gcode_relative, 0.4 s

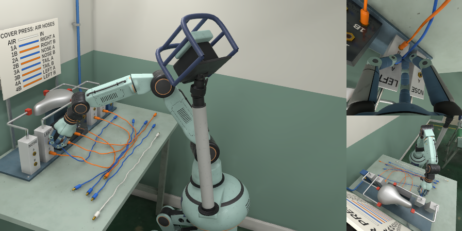R 600 243 113, 48 8 -87, -16 99 0, 3, tips 0 -15 145, 9 3 148, -2 4 147. Base. Camera -205 1296 919, 23 -87 -44, -95 -30 10

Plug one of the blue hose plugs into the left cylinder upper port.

G91 G1 X-12.9 Y0.6 Z0.9 A0.0 B0.0 C0.0 S0.0
M100 (base) 0.5 0.0 0.0
